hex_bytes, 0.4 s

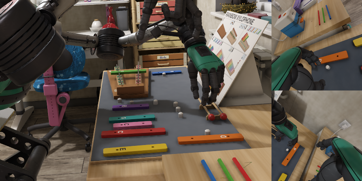R 63 112 772, 0 100 0, 100 0 4, 96, tips 15 -12 123, 24 105 124, 6 106 125, -10 40 67, -21 39 60. L 157 301 889, -1 100 0, -38 -1 93, 36, tips 15 -22 124, 24 -72 126, 7 -72 125, -10 -40 66, -21 -40 59. Camera 403, -2 29 96, 100 5 0

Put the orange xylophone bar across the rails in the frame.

8008008008008008000008008008008008008008008008008008008008008008007F5512983805802B99A0A800800800800800800800800800800800800800800800
